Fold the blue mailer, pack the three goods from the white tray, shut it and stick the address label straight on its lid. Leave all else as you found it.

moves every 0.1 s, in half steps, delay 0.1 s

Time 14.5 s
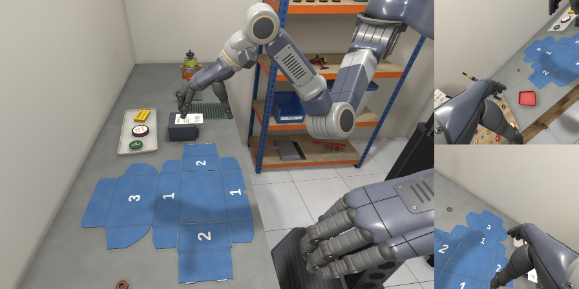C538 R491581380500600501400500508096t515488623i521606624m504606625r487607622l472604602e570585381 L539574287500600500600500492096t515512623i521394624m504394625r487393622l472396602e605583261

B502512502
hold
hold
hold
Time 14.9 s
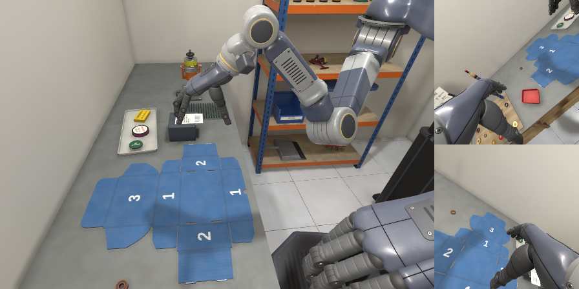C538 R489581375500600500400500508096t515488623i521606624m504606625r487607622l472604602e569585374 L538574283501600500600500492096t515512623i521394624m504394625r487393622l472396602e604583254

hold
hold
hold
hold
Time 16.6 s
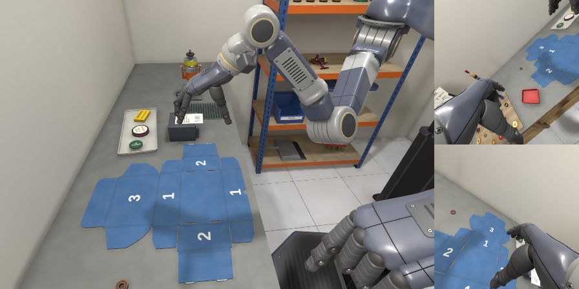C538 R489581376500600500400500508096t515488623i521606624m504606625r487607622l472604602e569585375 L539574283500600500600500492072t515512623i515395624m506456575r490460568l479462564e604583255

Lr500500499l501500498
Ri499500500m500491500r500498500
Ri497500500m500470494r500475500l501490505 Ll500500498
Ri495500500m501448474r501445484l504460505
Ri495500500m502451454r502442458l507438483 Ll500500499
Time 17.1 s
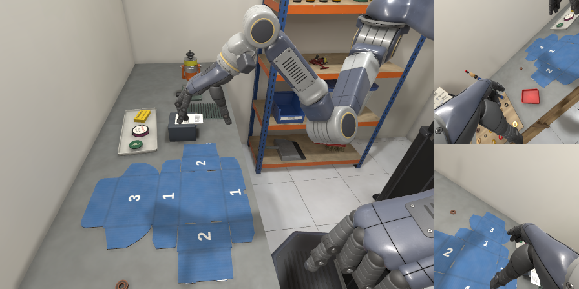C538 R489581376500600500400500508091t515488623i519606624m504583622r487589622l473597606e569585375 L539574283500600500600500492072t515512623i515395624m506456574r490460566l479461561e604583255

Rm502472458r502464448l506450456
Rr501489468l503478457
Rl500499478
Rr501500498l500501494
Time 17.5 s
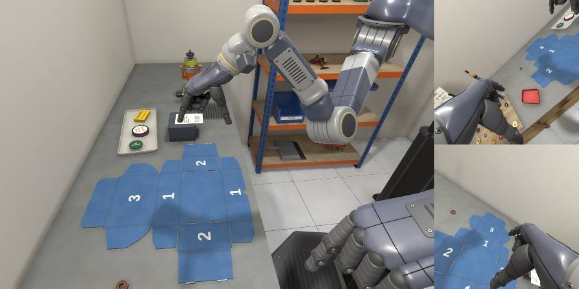C538 R489581376500600500400500508072t515488623i515605624m506544575r490540571l479538565e569585375 L539574283500600500600500492072t515512623i515395624m506456574r490460566l479461560e604583255

Rr501500498l501500498
Rr500500498l501500498
Rr500501497l500501497 L504500502
Rr500501497l500500498 L504504500501500498500
Rr500500498l500500499 L505510498502498496500
L508516497502498494500e514506504
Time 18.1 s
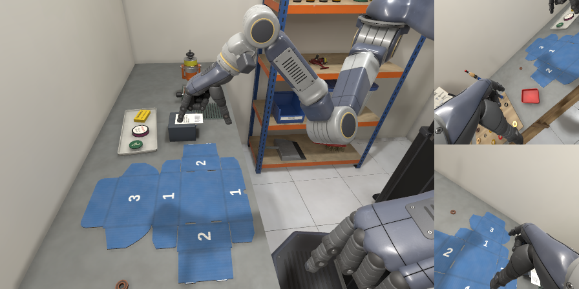C538 R489581376500600500400500508072t515488623i515605624m506543575r490540567l479539560e569585375 L539574283501600500600499492072t515512623i515395624m506456574r490460566l479461560e604583255

L510522496502498494500e519506506
L513526495503498493500e523510508
L516532494505498489500e525512508
L516538494507496490500e530514511
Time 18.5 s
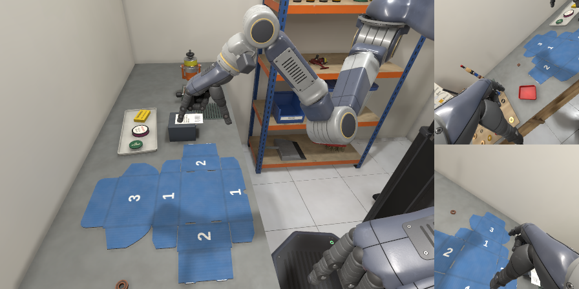C538 R489581376500600500400500508072t515488623i515605624m506543575r490540566l479539560e569585375 L541579281506600503600494494072t515512623i515395624m506456574r490460566l479461560e608585256

L519542495507496488500e533516514
L524546495508496486500e534516517
L525552498510496487500e539518521
L528558501513496486500e540520524
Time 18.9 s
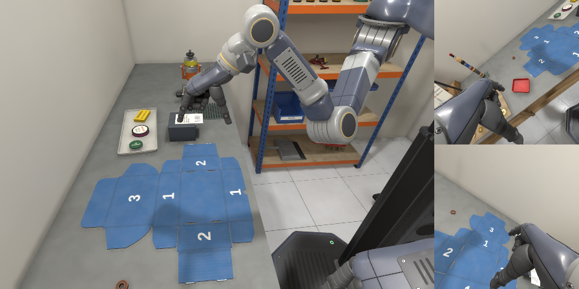C538 R489581376500600500400500508072t515488623i515605624m506543575r490540566l479539560e569584375 L545589280516598509599485496072t515512623i515395624m506456574r490460566l479461560e616588259

L531560504513496486500e541522526
L534562508514496487500e540522533
L535564515517498486500e542522535
L534566521517498486500e540522539
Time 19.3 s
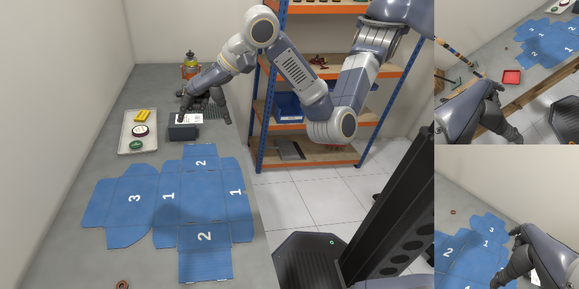C538 R489581376500600500400500508072t515488623i515605624m506543575r490540566l479539560e569585375 L552603281526594520597474497072t515512623i515395624m506456574r490460566l479461560e625594266

L536566528518498488500e538524542
L534566536522498490500e539524547
L531564544524500491500e535526550
L531562550523500492500e529526554
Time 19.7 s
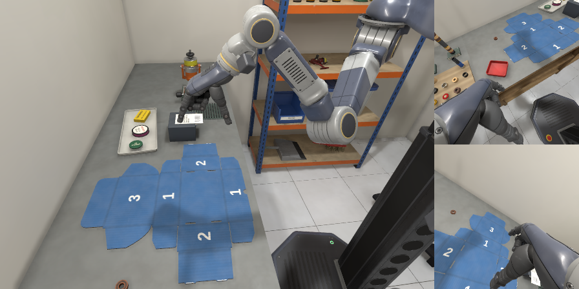C538 R489581376500600500400500508072t515488623i515605624m506543575r490540566l479539560e569585375 L559618287535587535594465493072t515512623i515395624m506456574r490460566l479461560e634599276

L525558559524500495500e527526559
L519552567525502498500e520526561
L512548575526502500500
L505542580526502505500
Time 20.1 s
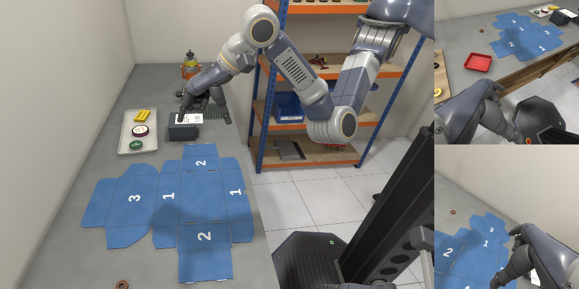C538 R489581376500600500400500508072t515488623i515605624m506543575r490540566l479539560e569584375 L565631301539577550592463486072t515512623i515395624m506456574r490460566l479461560e640605289

L500532582525504507500e503526564
L492524584525504508500e494528565
L483518586523504512500e489526563
L475510585520506515500e483524560
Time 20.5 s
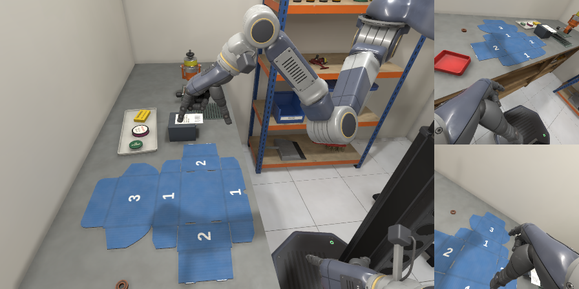C538 R489581376500600500400500508072t515488623i515605624m506543575r490540566l479539560e569585375 L564639320537567564593471477072t515512623i515395624m506456574r490460566l479461560e641611303

L465502581519506517500e476524557
L460494579517506520500e471522553
L453486574516506524500e467522547
L449480569513508525500e460520542
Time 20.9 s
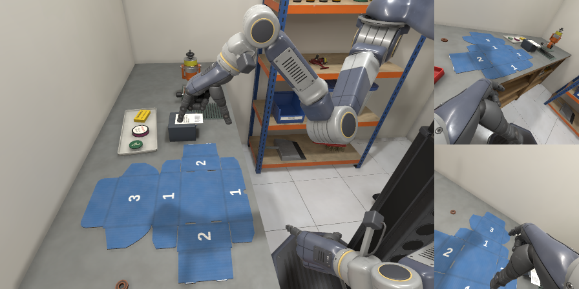C538 R489581376500600500400500508072t515488623i515605624m506543575r490540566l479539560e569584375 L556639338532561572594488469072t515512623i515395624m506456574r490460566l479461560e637616316

L445476562509508525500e456520536
L444472554506506527500e455518529
L443468547503506529500e454516522
L444466539500508530500e450514516
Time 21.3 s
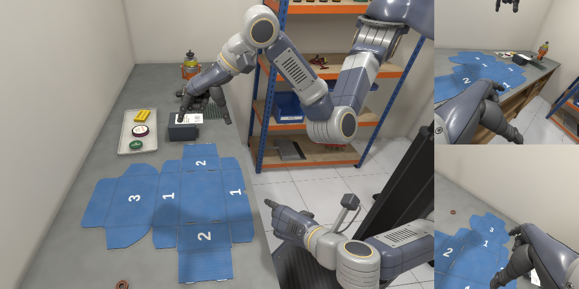C538 R489581376500600500400500508072t515488623i515605624m506543575r490540566l479539560e569585375 L543635352524561575593509463072t515512623i515395624m506456574r490460566l479461560e627620324

L445468531498508530500e449512508
L448470526495508528500e452510501
L450472520490508528500e453508493
L453474513488506528500e455508487
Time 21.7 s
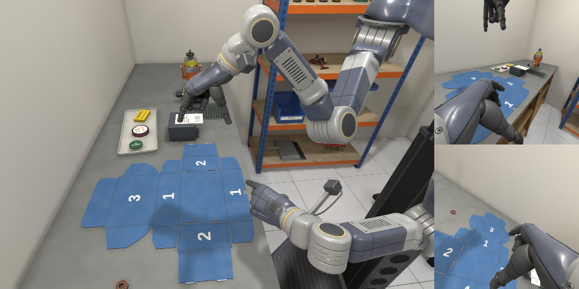C538 R489581376500600500400500508072t515488623i515605624m506543575r490540566l479539560e569584375 L530628359514567573586528457072t515512623i515395624m506456574r490460566l479461560e616623326

L458480506487506525500
L462484501485506524500
L467488501483508523500
L470494494482508521500e468500469
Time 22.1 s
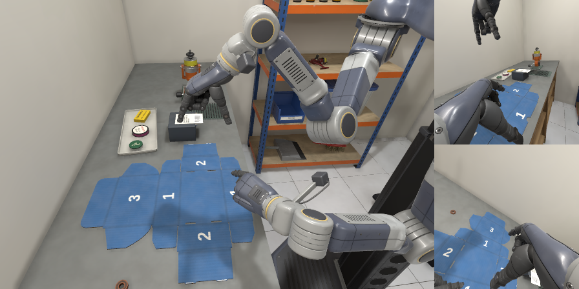C538 R489581376500600500400500508072t515488623i515605624m506543575r490540566l479539560e569585374 L519624360504576565576540449072t515512623i515395624m506456574r490460566l479461560e606624322

L474500489481506518500e473498460
L477506483480506517500e478496460
L482508486478506515500e481496464
L487512484479506513500e485496463
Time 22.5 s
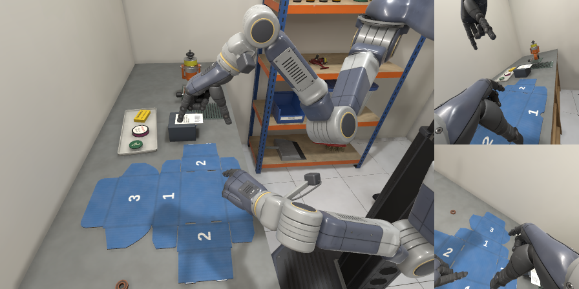C538 R489581376500600500400500508072t515488623i515605624m506543575r490540566l479539560e569585375 L512624357496585553567542439072t515512623i515395624m506456574r490460566l479461560e600624315

L491516481480506511500e490494463
L493518480482506507500e492492464
L496518479482504506500e493492466
L499520478482504506500e496494468
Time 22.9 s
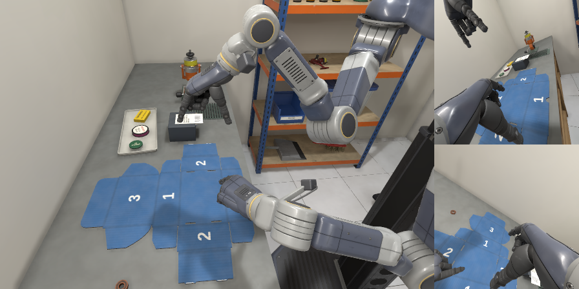C538 R489581376500600500400500508072t515488623i515605624m506543575r490540566l479539560e569584375 L510628352491591540561537430072t515512623i515395624m506456574r490460566l479461560e598623307

L500522478482504506500e498492469
L502520479485504504500e499492471
L504520480486504503500e500492474
L505518483488504502500e501492477
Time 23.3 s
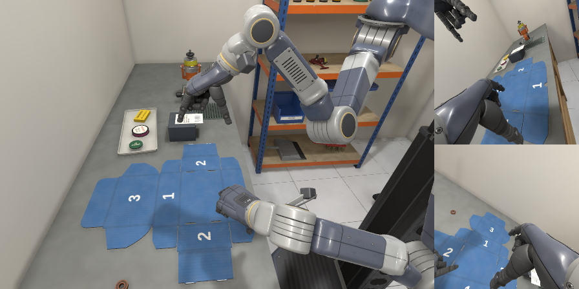C538 R489581376500600500400500508072t515488623i515605624m506543575r490540566l479539560e569585374 L509633346488595528557530424072t515512623i515395624m506456574r490460566l479461560e598621301

L504516484491502501500e502492479
L505514487491502501500e502494481
L507512490491502501500e500496485
L506510492494502499500e500496489
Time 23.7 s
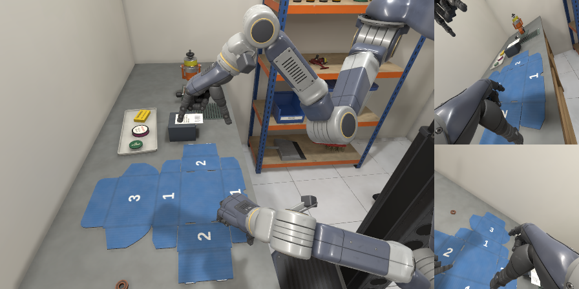C538 R489581376500600500400500508072t515488623i515605624m506543575r490540566l479539560e569585375 L510637342488597521555524420072t515512623i515395624m506456574r490460566l479461560e598620297

L505506493496502500500e499496491
L503502497
hold
hold
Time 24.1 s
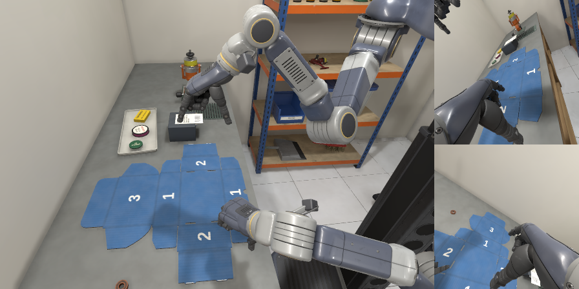C538 R489581376500600500400500508072t515488623i515605624m506543575r490540566l479539560e569585375 L510639340488598517554521419072t515512623i515395624m506456574r490460566l479461560e599620295

hold
hold
L505498504
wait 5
R499494502499498502500
R495486502500496504500
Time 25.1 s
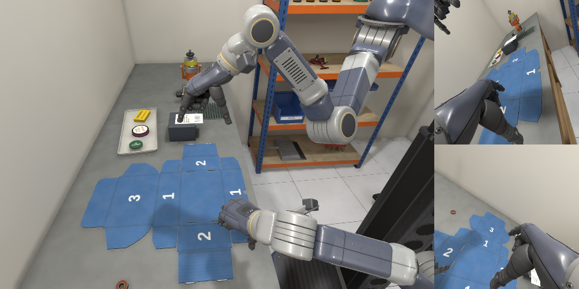C538 R489581376500600500400500508072t515488623i515605624m506543575r490540566l479539560e569585375 L510639340488598517554521419072t515512623i515395624m506456574r490460566l479461560e599620295

R491478505501494509500e484500513
R486472507500492511500e478502521
R482464507501490513500e473498523
R477456508502486516500e469498528
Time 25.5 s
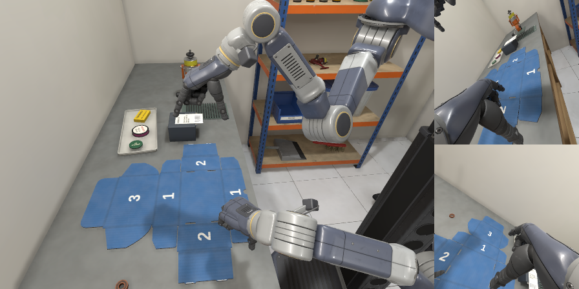C538 R487577376495600501400495503072t515488623i515605624m506543575r490540566l479539560e566584377 L510639340488598517554521419072t515512623i515395624m506456574r490460566l479461560e599620295

R477450508505482519500e465498535
R477446508507480520500e463498541
R479446508508478521500e461498546
R479446508512476523500e459498554
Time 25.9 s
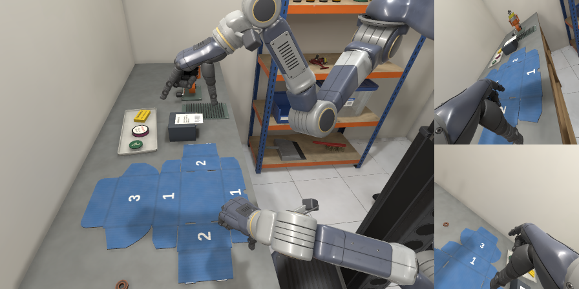C538 R480566377481598503402481490072t515488623i515605624m506543575r490540566l479539560e558584384 L510639340488598517554521419072t515512623i515395624m506456574r490460566l479461560e599620295

R482448507516474524500e459496561
R486454507519472521500e460496568
R490464504522470520500e461494575
R492476503525468517500e465494581
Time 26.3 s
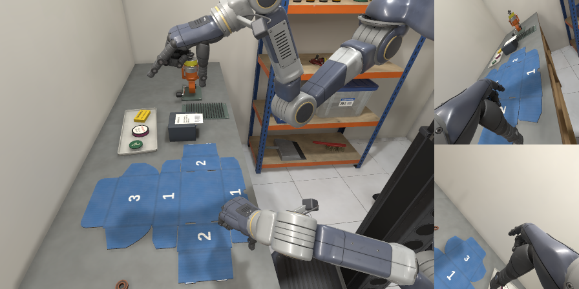C538 R475554379463593509411468467072t515488623i515605624m506543575r490540566l479539560e549583397 L510639340488598517554521419072t515512623i515395624m506456574r490460566l479461560e599620295

R495492507529466513500e470494590
R500510511532466507500e476492592 L502498501
R500534515534466502500e484496598
R500560526535466495500e495500604
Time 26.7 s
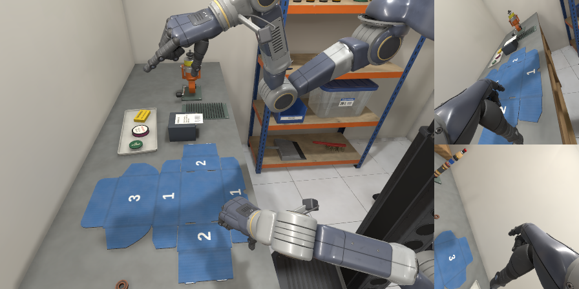C538 R473552380451585519426471439072t515488623i515605624m506543575r490540566l479539560e543581417 L510639340488598517554521419072t515512623i515395624m506456574r490460566l479461560e599620295

R499584543533468488500e506504609
R504604556528470481500e518508610
R511618566521472476500e528510608
R522622570516474472500e537512601
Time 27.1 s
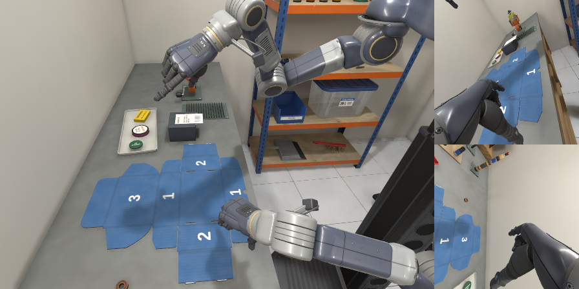C538 R473570389452583529443495418072t515488623i515605624m506543575r490540566l479539560e543581440 L510639340488598517554521419072t515512623i515395624m506456574r490460566l479461560e599619295

R535622571511476470500e543510592
R546620570505480467500e550508587
R553616568499482467500e553508579
R559608565493486466500e557510570
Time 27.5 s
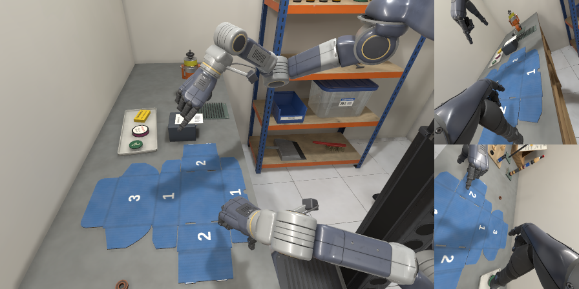C538 R480598404466589529460514410072t515488623i515605624m506543575r490540566l479539560e553584462 L510639340488598517554521419072t515512623i515395624m506456574r490460566l479461560e599619295

R562598559487490470500e561512561
R560586552481496474500e564518549
R554574542474502478500e565524536
R542562533471506486500e563530525
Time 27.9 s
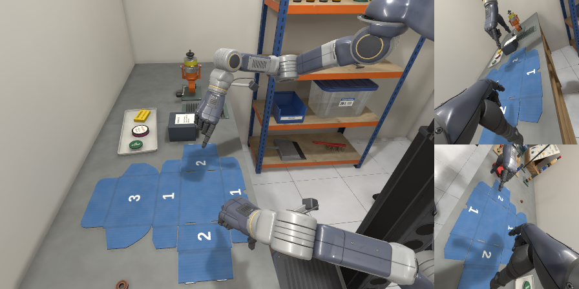C538 R494621417485597518470513405072t515488623i515605624m506543575r490540566l479539560e567587476 L510639341488598517554521419072t515512623i515395624m506456574r490460566l479461560e599620295

R532550527471508492500e561532515
R526540520474510495500e555530508
R519532517477512499500e549528503
R514526513478512500500e542524498
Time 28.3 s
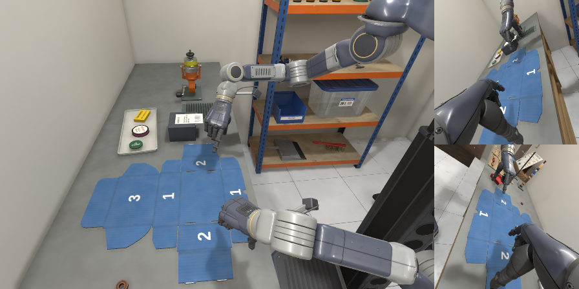C538 R502634423493600497465495406072t515488623i515605624m506543575r490540566l479539560e581594480 L510639341488598517554521419072t515512623i515395624m506456574r490460566l479461560e599620295

R511520509482510501500e534518497
R509514508487508501500e525514498
R507508505491506501500e516510498
R504504502
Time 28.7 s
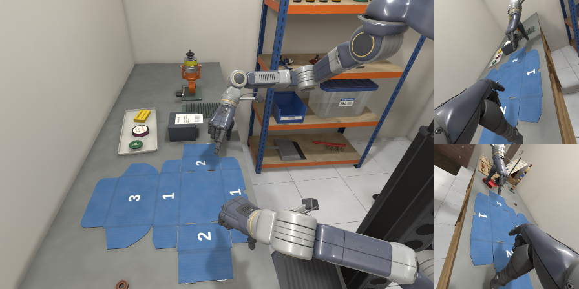C538 R504638425492598483458481411072t515488623i515605624m506543575r490540566l479539560e590599480 L510639341488598517554521419072t515512623i515395624m506456574r490460566l479461560e599619295

R504502502497500501500
hold
R503498499500500500500
hold
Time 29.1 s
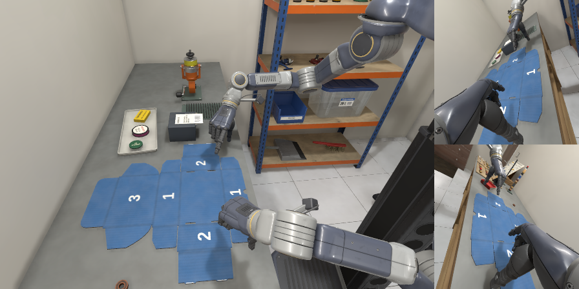C538 R504639425491598481457479412072t515488623i515605624m506543575r490540566l479539560e591600479 L510639341488598517554521419072t515512623i515395624m506456574r490460566l479461560e599619295

hold
hold
hold
R500542500t500506502i500488502 L503542499t500494502i500512502
R502578501t500512501i500483498 L503580499t500488501i500518498
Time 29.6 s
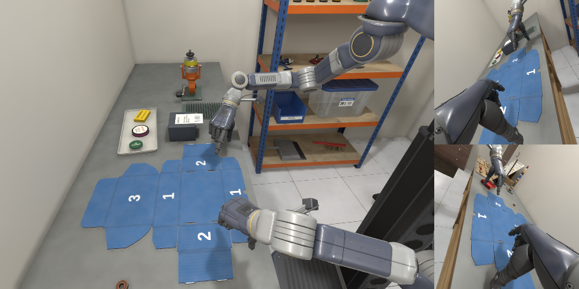C538 R505639425491598481457479412072t515488623i515605624m506543575r490540566l479539560e591600479 L510639341488598517554521419072t515512623i515395624m506456574r490460566l479461560e599619295

R503558499t500511501i500485496 L502558501t500489501i500515496
Rt500510499i500488486 Lt500490499i500512486
Rt500509494i501488485 Lt500491494i501511485
Rt500512488i500496492 Lt500489487i500504492
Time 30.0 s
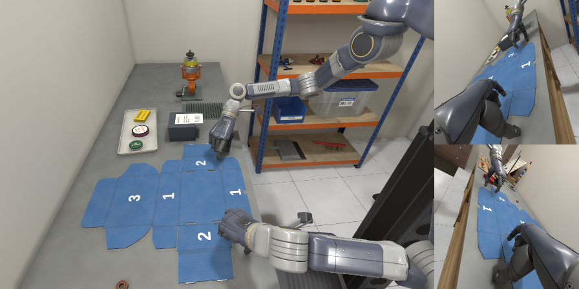C538 R504650425491598481457479412048t515500624i515584619m506543575r490540566l479539560e592604475 L510650341488598517554521419048t515499624i515416619m506456574r490460566l479461560e602622301

Rt501511484i501497496 Lt501489484i501503496
Rt500508490i500500499 Lt500492491i500500499
Rt499504502i501493497m500500498r500500499l500500499 Lt499496502i501507497m500500499r500500499l500499499
Rt499498501i500499499m500500499r500500499l500500499 L501500498t499501501i500501499m500501500r499500500
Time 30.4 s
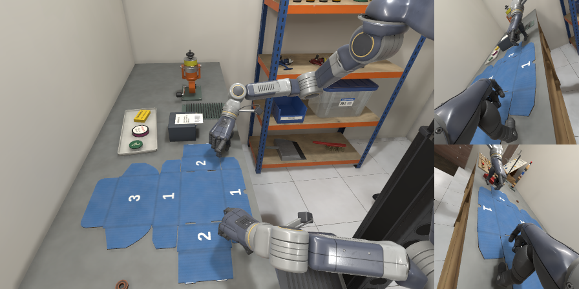C538 R504650425491598481457479412030t516515609i516577608m506543575r490540566l479539560e592604475 L510650341488598517554521419031t516485609i516423608m506456574r490460566l479461560e602622301

R503496499t500502497i500499499 Lt500499497i500501499r499500500
Rt501508494i501496499m500500498r500501498l500501498 Lt501492494i501504499m500500498r500499498l500500498
Rt500500499i500501500m500500501r500500501l500500501 Lt500500499i500499500m500499500r501500500l500500501
Rt500499499r500500501 Lt500501498m500500501
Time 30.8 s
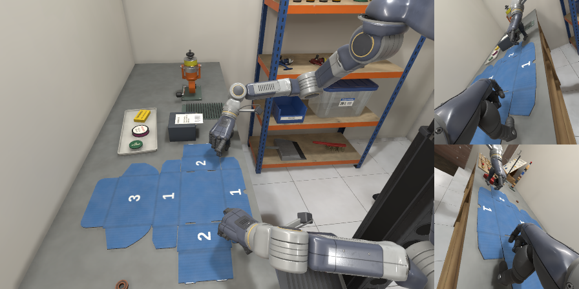C538 R505650425491598481457479412025t516519608i517574607m506543573r490540565l479539558e592604476 L510650340488598517554521419025t516482608i517426607m506457574r490460565l478460559e602621301

R502506501t500497499 L503506499
R503518499e498500499 L503516499
R503524499 L503524499
R502526501 L503526499
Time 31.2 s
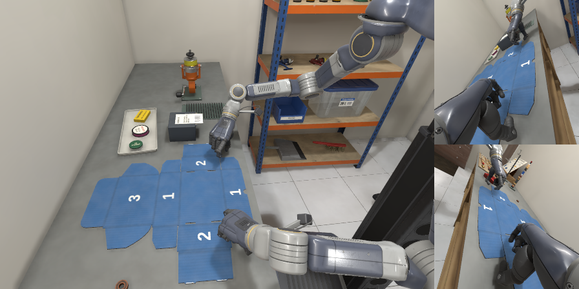C538 R505652425491598481457479412027t516517607i516576607m506543574r490540566l479539560e592604475 L510652340488598517554521419027t516483606i516424607m506457575r491460566l478461560e603622302

R503520499 L503520499
hold
hold
R501502498 Lt501501500
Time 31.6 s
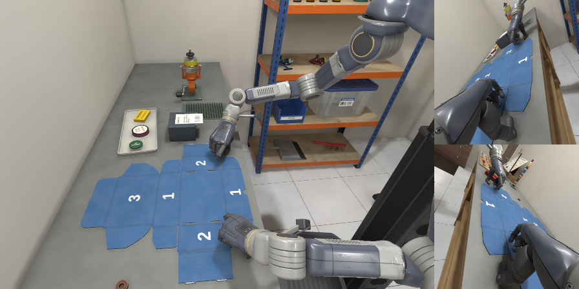C538 R505656425491598481457479412027t516517607i516576607m506543574r490540566l479539560e592605474 L510656340488598517554521419027t515482606i516424607m506457575r491460566l478461560e604622304

hold
R502502494 L501502503
R502502486t501500500 L502502512e498500495
R502502479 L500502520
R503502477 L500502522
